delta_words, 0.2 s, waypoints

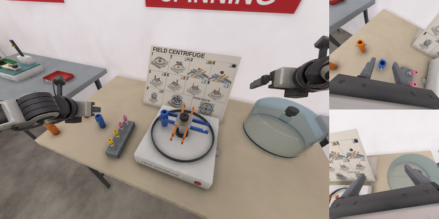R 361 249 369, 13 70 70, 98 0 -18, 110. L -291 356 374, 0 71 71, 100 0 -1, 48. Base. Head -1 44. Camera 486, 0 69 73, 100 0 0

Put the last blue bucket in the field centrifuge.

R right 0 L down 20 away 12 B500500500 E500499
